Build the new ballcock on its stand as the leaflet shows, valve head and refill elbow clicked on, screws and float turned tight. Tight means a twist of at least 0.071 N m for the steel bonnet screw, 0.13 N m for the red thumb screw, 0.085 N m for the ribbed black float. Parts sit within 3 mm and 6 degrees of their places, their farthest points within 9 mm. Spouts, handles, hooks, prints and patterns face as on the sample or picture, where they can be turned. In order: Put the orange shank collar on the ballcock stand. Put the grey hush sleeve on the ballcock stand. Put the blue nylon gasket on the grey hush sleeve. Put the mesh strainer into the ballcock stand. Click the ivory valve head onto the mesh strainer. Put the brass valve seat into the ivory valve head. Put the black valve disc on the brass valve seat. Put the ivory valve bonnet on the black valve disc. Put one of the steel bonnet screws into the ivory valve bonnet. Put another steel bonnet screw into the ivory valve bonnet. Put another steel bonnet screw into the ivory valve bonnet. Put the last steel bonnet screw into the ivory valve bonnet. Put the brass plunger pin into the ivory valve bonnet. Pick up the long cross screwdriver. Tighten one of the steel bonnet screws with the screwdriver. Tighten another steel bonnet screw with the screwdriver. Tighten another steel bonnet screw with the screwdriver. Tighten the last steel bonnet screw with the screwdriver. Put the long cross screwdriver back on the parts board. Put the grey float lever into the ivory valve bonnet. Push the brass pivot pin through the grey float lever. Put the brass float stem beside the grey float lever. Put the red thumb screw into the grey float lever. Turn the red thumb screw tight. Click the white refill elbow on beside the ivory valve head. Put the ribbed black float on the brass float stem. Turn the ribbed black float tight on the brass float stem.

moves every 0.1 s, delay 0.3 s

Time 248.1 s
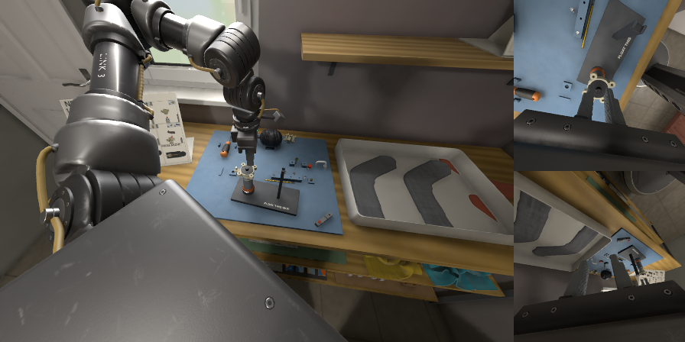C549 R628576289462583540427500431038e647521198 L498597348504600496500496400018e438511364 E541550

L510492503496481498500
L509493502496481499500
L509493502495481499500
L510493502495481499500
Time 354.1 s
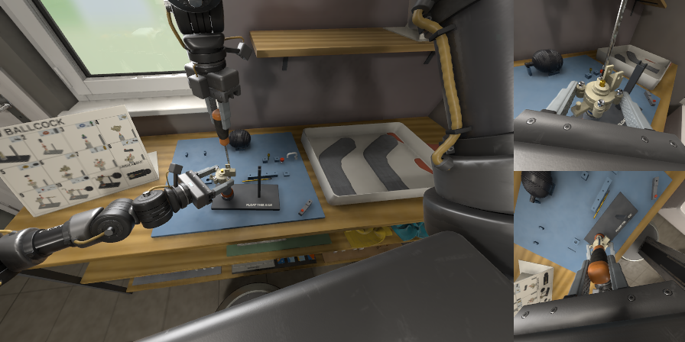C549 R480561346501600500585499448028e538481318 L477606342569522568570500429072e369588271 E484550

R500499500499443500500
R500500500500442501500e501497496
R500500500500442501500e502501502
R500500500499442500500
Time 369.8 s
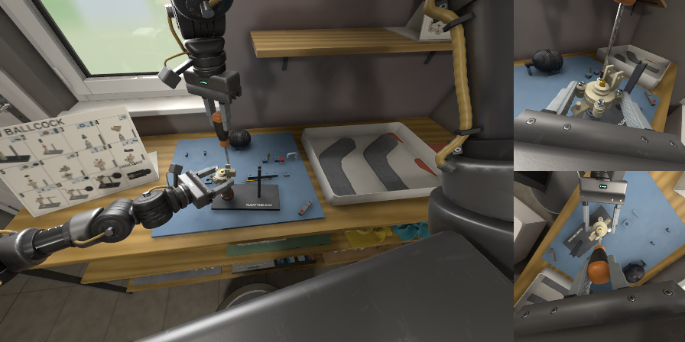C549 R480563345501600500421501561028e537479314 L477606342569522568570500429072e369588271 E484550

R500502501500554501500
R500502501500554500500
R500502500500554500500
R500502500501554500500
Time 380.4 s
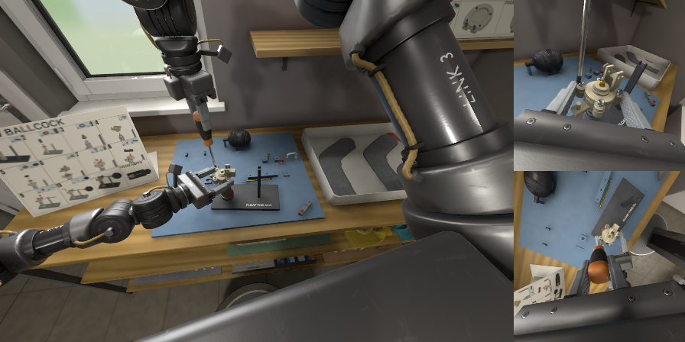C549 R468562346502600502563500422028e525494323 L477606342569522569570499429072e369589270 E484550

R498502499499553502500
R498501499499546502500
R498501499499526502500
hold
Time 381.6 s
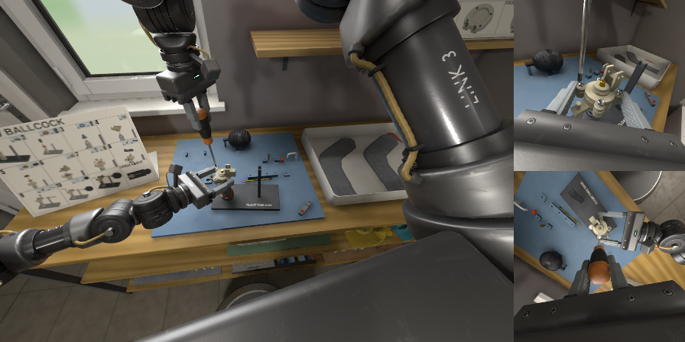C549 R468561346502600500462501408028e525491320 L477606342569522569570500429072e369589270 E484550

R500500501499443500500
R500500500499443500500e501489487
R500500500500443500500
R500499500500443500500
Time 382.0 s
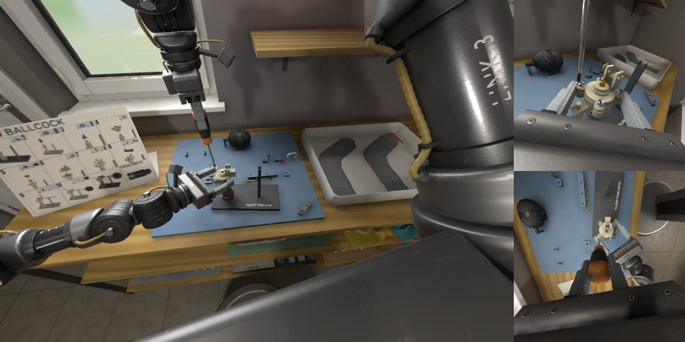C549 R468561345502600501540500408028e526485315 L477607342569522569570500429072e369589270 E484550

R500499500500443500500
R500500501499442500500e501496495
R500500501499443500500e501500501
R500500501499443500500e501501502
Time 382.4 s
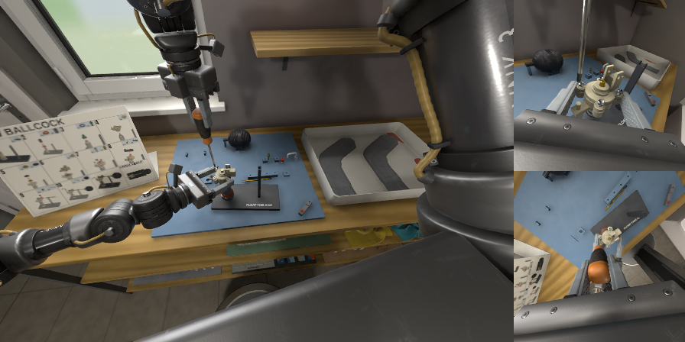C549 R468561346501600501594499466028e526481310 L477606342569522569570500429072e369589270 E484550

R499500500500443500500e501499500
R500500499500442500500e501499499
R500500500499442500500e501499500
R500500500499443500500e501500500
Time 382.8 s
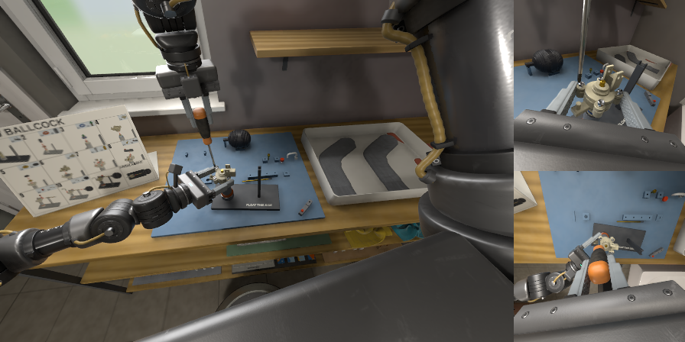C549 R468561346501600501589499545028e526480309 L477606342569522569570500429072e369589270 E484550

R499500500499443500500e500500501
R500500500500443500500e500500500
R500499500499443500500e500500501
R500500500499443500500e499500499
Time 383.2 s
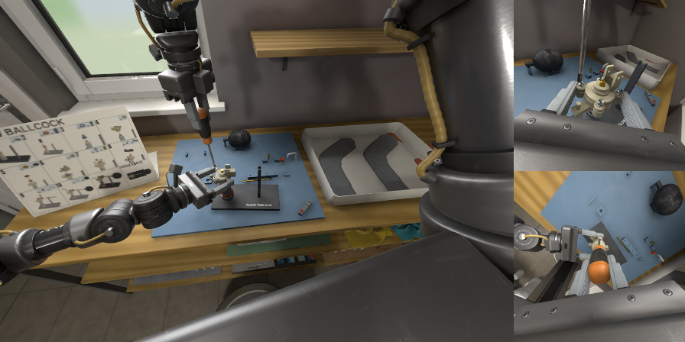C549 R468561346500600500527500596028e526480309 L477606342569522569570500429072e369589270 E484550

R500500501499442500500e499500499
R500500500500443500500e499500499
R500499500500447500500
R500500500500466500500
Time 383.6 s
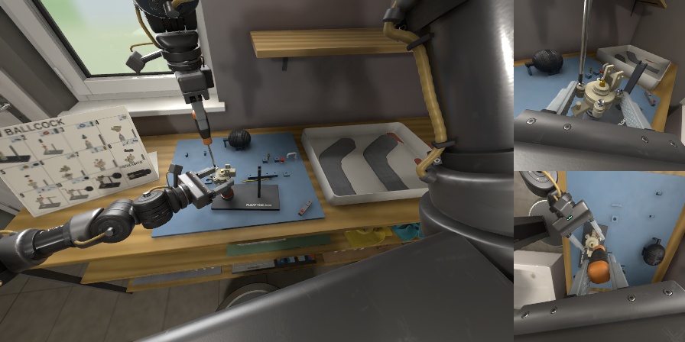C549 R468561345500600500448500586028e526480309 L477607342569522569570500429072e369589270 E484550

R500500500500486500500
hold
hold
hold
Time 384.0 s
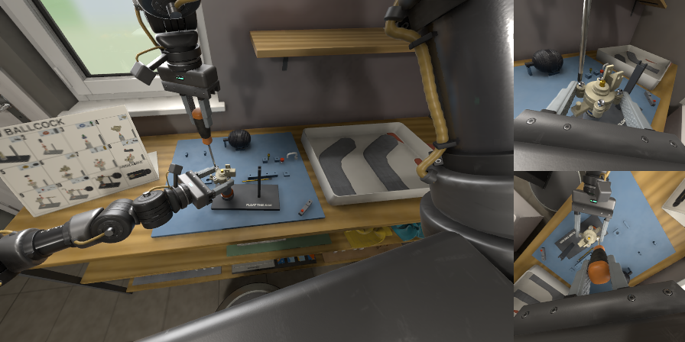C549 R468561346501600500405501532028e526479308 L477606342569522569570500429072e369589270 E484550

R502501500
R504502500500501500500
R503503500500506500500
R501504500500513500500
R500504500500529500500
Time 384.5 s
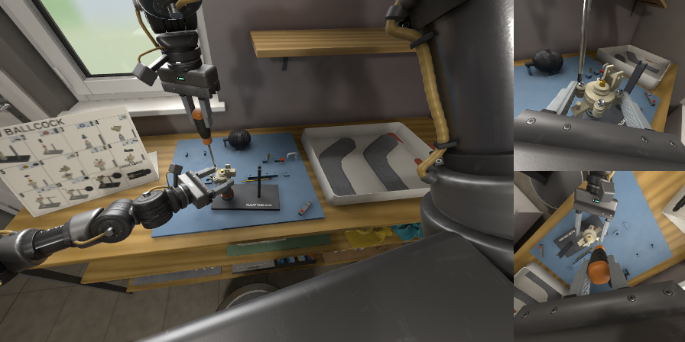C549 R468561345500600500405501531028e526479308 L477606342569522569570500429072e369589270 E484550

R500503500500544500500
R500504500501552500500
R500503501500554500500
R500503501500554500500
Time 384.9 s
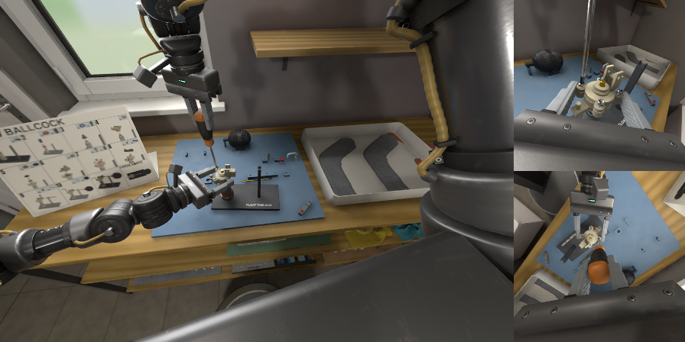C549 R469562345500600500413500550028e527480310 L477606342569522569570500429072e369589270 E484550

R500502501500554500500
R500502500501554500500
R501502500501554500500
R501502500500554500500
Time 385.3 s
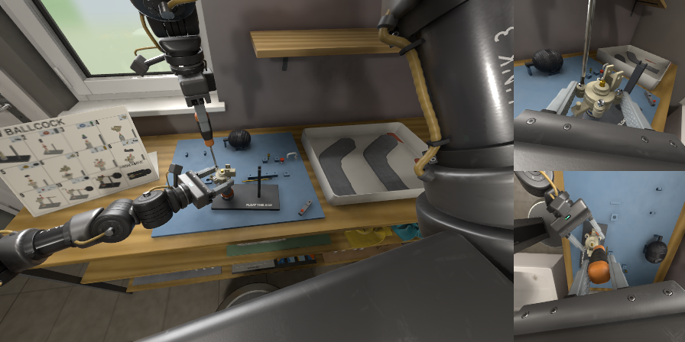C549 R469562346501600500470500595028e528483314 L477606342569522569570500429072e369589270 E484550

R500502501500555500500
R500502501500555500500
R500503500501554500500
R500502500501554500500
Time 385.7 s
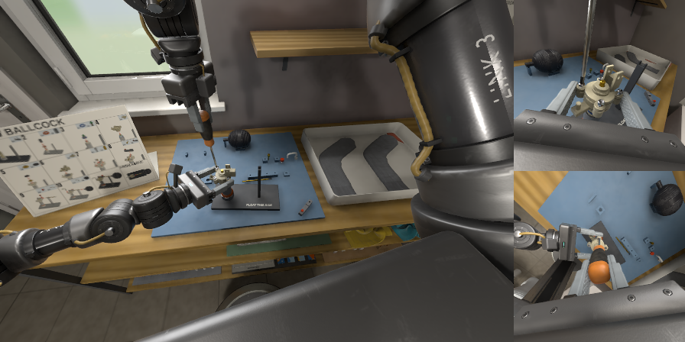C549 R469562346501600501553499585028e527488319 L477606342569522569570500429072e369589270 E484550

R500502500500554500500
R500502501500554500500
R500502500501554500500
R501502500501554500500
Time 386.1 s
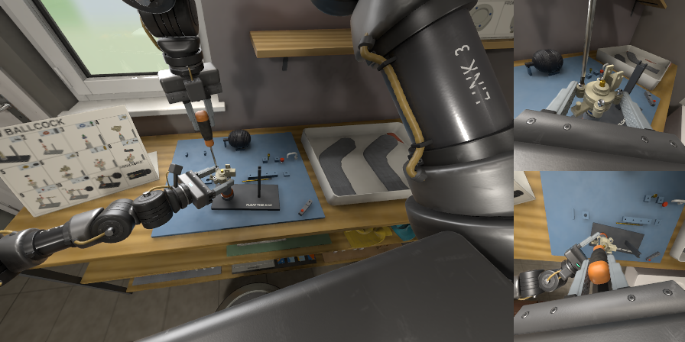C549 R469562345502600501597498524028e526492323 L477606342569522569570500429072e369589270 E484550

R501502500501554500500
R500502501500554500500
R500503501500554500500
R500503500501554500500
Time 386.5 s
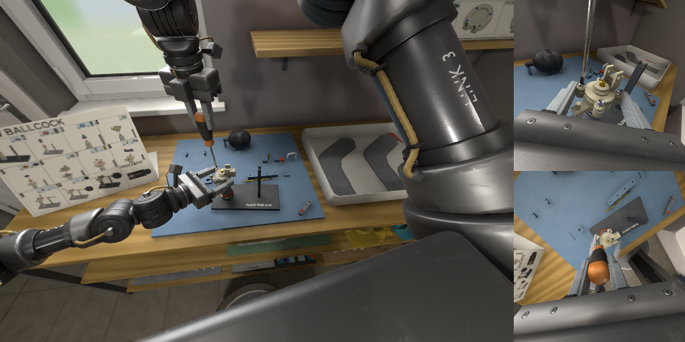C549 R469562345502600501591499459028e526494324 L477606342569522569570500429072e369589270 E484550

R500503500501554500500
R500502501500553500500
R500502501500554500500
R500503500501553500500
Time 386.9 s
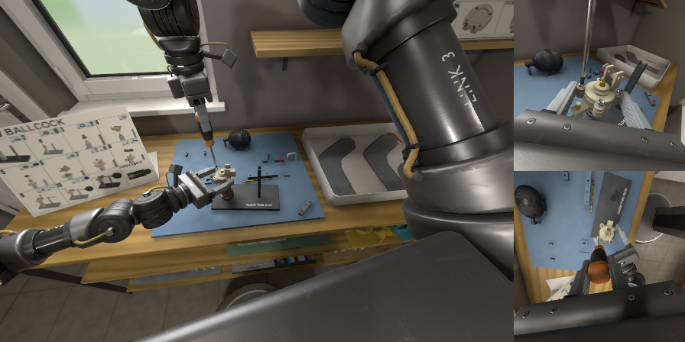C549 R469562345502600500537500407028e526494324 L477606342569522569570500429072e369589270 E484550

R500503500501537499500
R500503501500517499500
hold
hold
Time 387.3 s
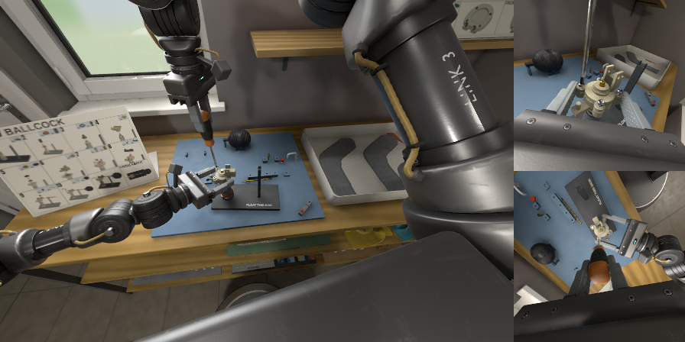C549 R469562345501600500463500407028e527494324 L477606342569522569570500429072e369589270 E484550

R500498500500500500500
R500496500500496500500e500492493
R500496501500477500500e500484486
R500498500500456500500e501483485
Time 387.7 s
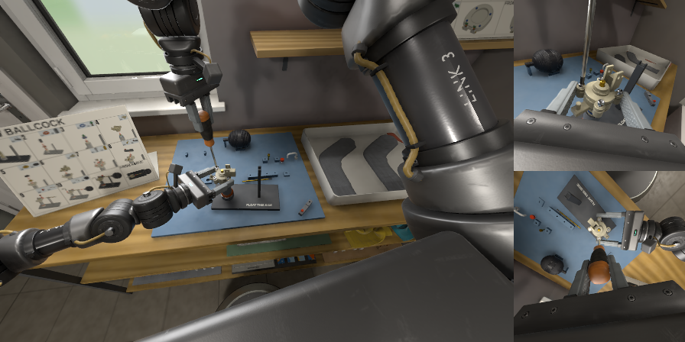C549 R469562345501600499450500414028e526494324 L477606342569522569570500429072e369589270 E484550

R500499500499445500500
R500499500499442500500
R500500501500443500500
R500500500500442500500
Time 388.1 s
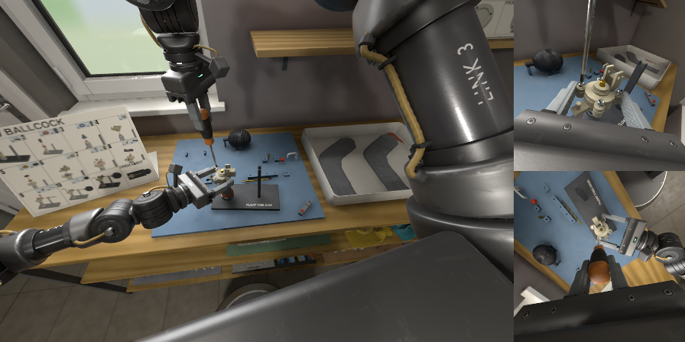C549 R469561345502600500478500402028e526489320 L477606342569522569570500429072e369589270 E484550

R500500500499443500500
R500499501499442500500e501488487
R500499501499443500500
R500499500500442500500
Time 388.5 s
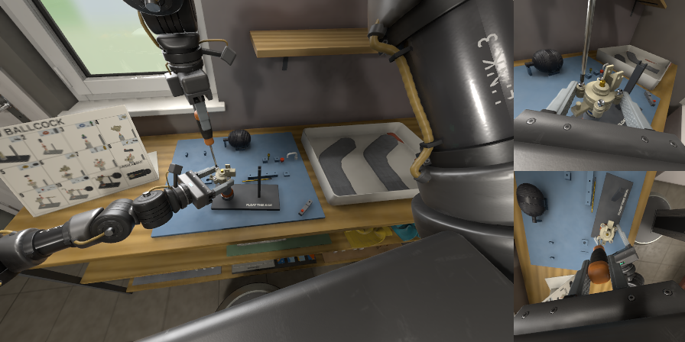C549 R469561345502600500557499418028e527485316 L477606342569522569570500429072e369589270 E484550

R500500500500442501500
R500500500499443500500e502496496
R500500501499443500500e501500500
R499500500499443500500e501501502
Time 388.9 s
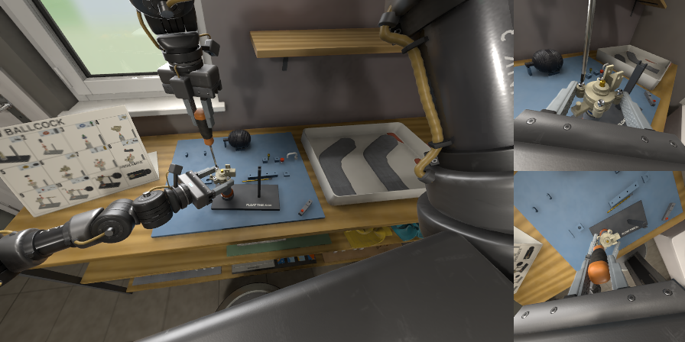C549 R469561346502600501599498486028e526481310 L477607342569522569570500429072e369589270 E484550

R500500500499443500500e502500501
R500500500499442500500e501500501
R500500500500442500500e501500500
R499500500500443500500e501500500
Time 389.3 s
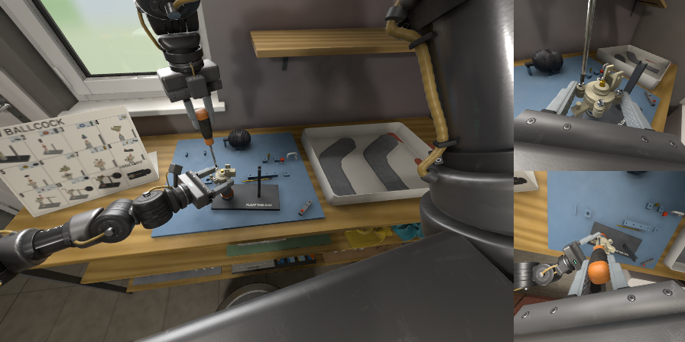C549 R469561345501600501578499563028e527480309 L477606342569522569570500429072e369589270 E484550

R500499500499443500500e500500500
R500500500499442500500e500500501
R500500500499442500500e500500500
R500500500499443500500e499500500
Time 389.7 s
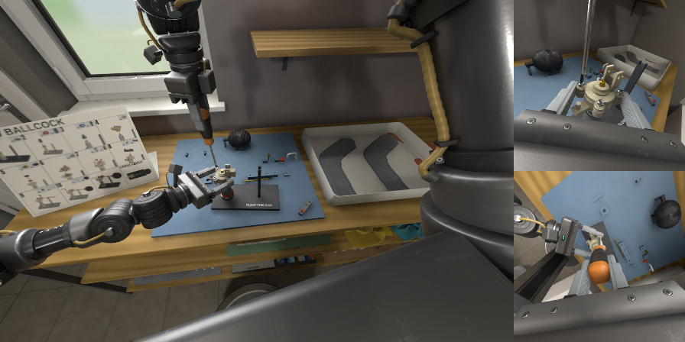C549 R469561345500600501507499600028e527480310 L477606342569522569570500429072e369589270 E484550

R500500500499443500500e499500499
R500500500499446500500e499500499
R500500500500465500500
R500499500500486500500
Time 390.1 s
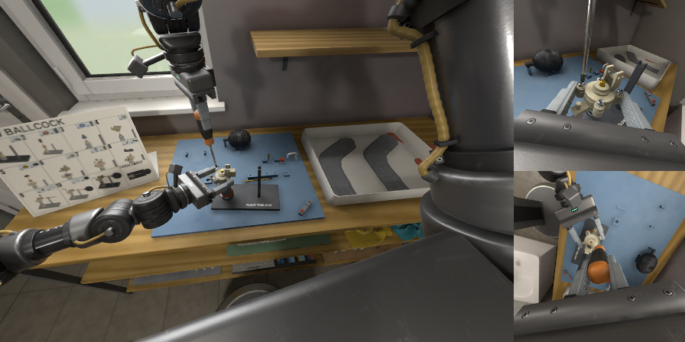C549 R469561345500600500425500566028e527480310 L477606342569522569570500429072e369589270 E484550

hold
R500500501500500500500
hold
hold
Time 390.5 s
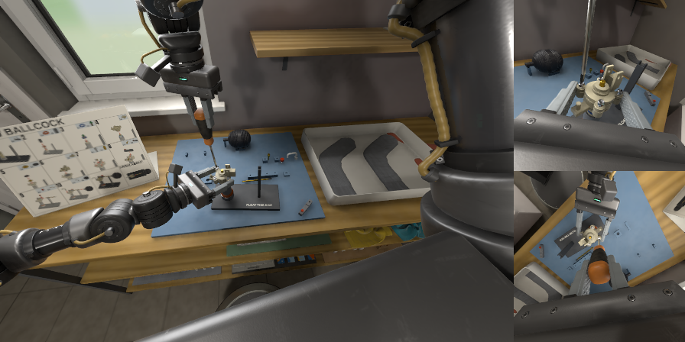C549 R469561345500600500405501530028e527479309 L477606342569522569570500429072e369589270 E484550

R500501500
R500502500500503500500
R500504500500508500500
R500504500500521500500
